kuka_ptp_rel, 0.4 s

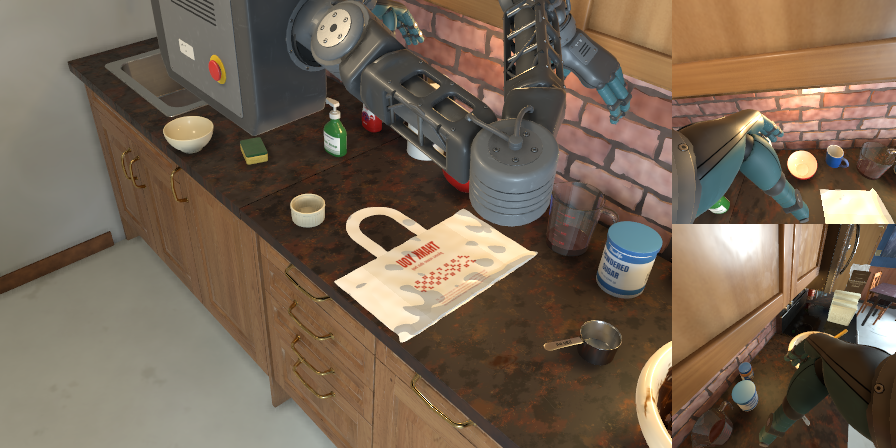R joints -44 76 58 143 54 -99 125, 406 -429 537, 47 18 -87, 17 -98 -12, 96, tips 15 -12 123, 21 106 124, 4 106 125, -13 107 122. L joints 40 34 -53 138 19 -99 95, 438 46 454, 18 -41 -89, -94 -33 -4, 96, tips 15 12 123, 21 -106 124, 4 -106 125, -13 -107 122. Torso joints 688. Base. Camera -556 -956 1049, 49 62 -61, 78 -63 -1

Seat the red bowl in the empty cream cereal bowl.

L: PTP_REL {A1 -1.10, A2 1.14, A3 -1.20, A4 -1.63, A5 -1.70, A6 3.68, A7 -1.17}
L: GRIP(80.1)
L: SET_thumb({thumb_x 0.0, thumb_y -12.5, thumb_z 1.2})
L: SET_index({index_x 0.0, index_y 13.7, index_z 1.2})
L: SET_middle({middle_x 0.0, middle_y 12.6, middle_z 0.0})
L: SET_ring({ring_x 0.0, ring_y 12.8, ring_z 0.0})
SET_base({forward 0.0, left -0.3, turn_left 0.00})
